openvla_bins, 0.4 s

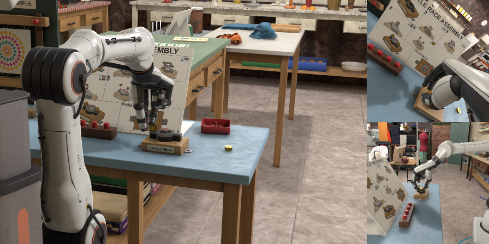R -111 1 1590, 0 94 34, 26 -33 91, 17, tips 21 48 176, 34 86 178, 9 86 177, -14 61 79, -33 60 72. Base. Camera 1334, 3 -96 -29

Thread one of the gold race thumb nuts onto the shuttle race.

150 131 118 128 128 128 37 128 127 128 128 129 128 128 128 128 127 127 132 129 126 131 128 128 128
